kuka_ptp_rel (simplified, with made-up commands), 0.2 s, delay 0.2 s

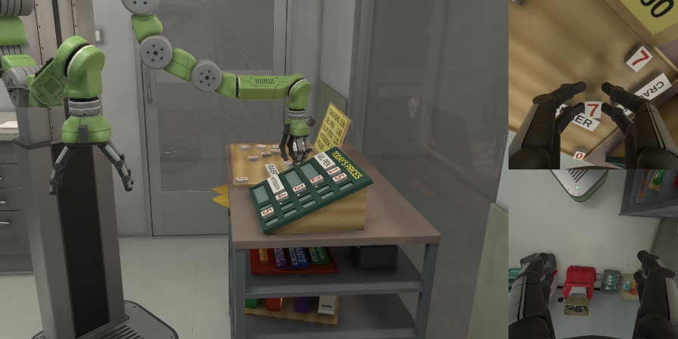R joints 4 -16 75 53 120 148 63, 494 -229 210, 0 0 -100, 61 80 0, 126, tips 18 -74 147, 18 74 147, -18 74 147, -18 -74 147. L joints 53 12 39 37 146 107 -95, 382 591 56, 0 0 -100, 99 -14 0, 22, tips 18 19 147, 18 -19 147, -18 -20 147, -18 20 147. Torso joints 847. Base. Camera 1389 -689 565, -65 69 -32, 73 69 1

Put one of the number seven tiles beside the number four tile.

L: PTP_REL {A1 -4.21, A2 -7.59, A3 6.56, A4 5.97, A5 -2.31, A6 3.79, A7 -1.14}
L: GRIP(22.3)
L: SET_middle({middle_x 0.0, middle_y 0.8, middle_z -1.1})
